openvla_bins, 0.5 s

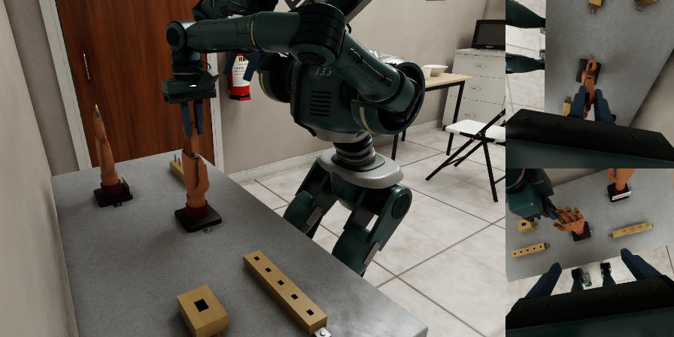R -42 -254 944, -35 92 17, -49 -33 81, 110. L -140 -92 838, 3 92 40, -86 23 -46, 16. Base. Camera 510, -3 -92 -40

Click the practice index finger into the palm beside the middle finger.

128 128 128 128 128 128 255 128 138 133 128 128 128 0 128 128 128
